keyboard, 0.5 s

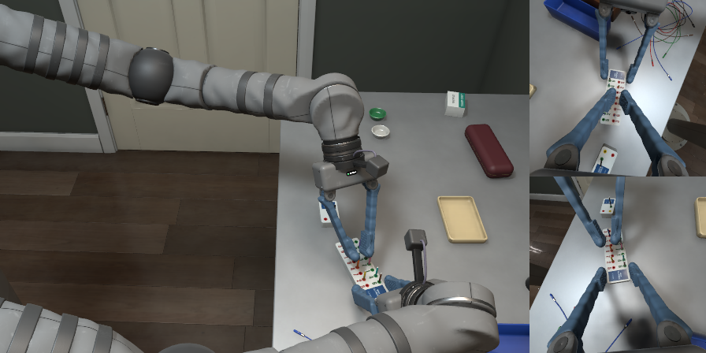R 177 757 495, -20 74 64, 95 0 30, 44. L 151 722 553, 18 83 -53, -95 1 -32, 8. Camera 779, -1 70 71, 100 1 0

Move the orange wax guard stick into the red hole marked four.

R> z18 L> a4 r4 w21 i1 l3 z40
